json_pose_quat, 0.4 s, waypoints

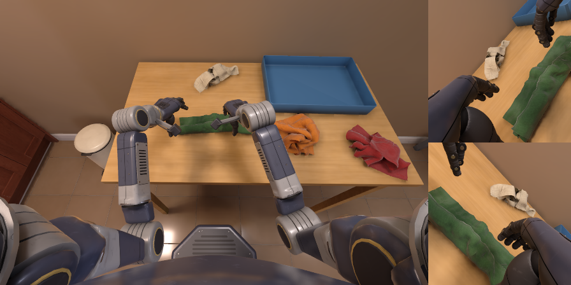R 520 -62 944, 9 2 -100, 96 27 9, 77, tips 15 1 124, 21 93 125, 4 93 125, -13 93 121, -27 94 107. L 521 133 956, 18 -8 -98, -90 39 -20, 96, tips 15 12 123, 21 -106 124, 4 -106 125, -13 -107 122, -28 -105 102. Base. Head 0 60. Camera 100 0 1522, 50 0 -87, 0 -100 0
{"right": {"position": [0.520, -0.062, 0.944], "rotation": [0.030, 0.604, 0.796, 0.035], "gripper": 0.077, "thumb": [0.015, 0.001, 0.124], "index": [0.021, 0.093, 0.125], "middle": [0.004, 0.093, 0.125], "ring": [-0.013, 0.093, 0.121], "little": [-0.027, 0.094, 0.107]}, "left": {"position": [0.521, 0.133, 0.956], "rotation": [0.056, -0.546, 0.832, -0.084], "gripper": 0.096, "thumb": [0.015, 0.012, 0.123], "index": [0.021, -0.106, 0.124], "middle": [0.004, -0.106, 0.125], "ring": [-0.013, -0.107, 0.122], "little": [-0.028, -0.105, 0.102]}, "base": [0.000, 0.000, 0.000], "head": [0.000, 1.045]}

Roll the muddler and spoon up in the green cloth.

{"right": {"position": [0.498, -0.100, 0.947], "rotation": [0.058, 0.548, 0.831, 0.081], "gripper": 0.089, "thumb": [0.015, -0.006, 0.124], "index": [0.021, 0.100, 0.126], "middle": [0.004, 0.099, 0.125], "ring": [-0.013, 0.100, 0.121], "little": [-0.028, 0.099, 0.105]}, "left": {"position": [0.501, 0.108, 0.949], "rotation": [0.059, -0.541, 0.834, -0.088], "index": [0.021, -0.106, 0.125], "middle": [0.004, -0.107, 0.125]}, "head": [-0.010, 1.040]}
